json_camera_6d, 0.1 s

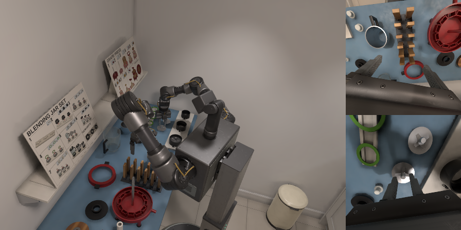R -82 69 2081, -10 80 60, 96 -8 27, 31. L -190 180 1552, -10 79 60, -55 45 -70, 110. Base. Camera 1364, 10 -79 -60
{"right": {"position": [-0.082, 0.069, 2.081], "rotation": [-0.265, -0.601, 0.754, 0.959, -0.082, 0.272], "gripper": 0.031}, "left": {"position": [-0.190, 0.180, 1.552], "rotation": [0.827, 0.403, -0.392, -0.553, 0.454, -0.699], "gripper": 0.110}, "base": [0.000, 0.000, 0.000]}

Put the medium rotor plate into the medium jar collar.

{"right": {"position": [-0.084, 0.079, 2.088], "rotation": [-0.263, -0.604, 0.752, 0.959, -0.079, 0.272], "gripper": 0.031}, "left": {"position": [-0.190, 0.180, 1.551], "rotation": [0.827, 0.404, -0.392, -0.553, 0.455, -0.698], "gripper": 0.110}, "base": [0.000, 0.000, 0.000]}
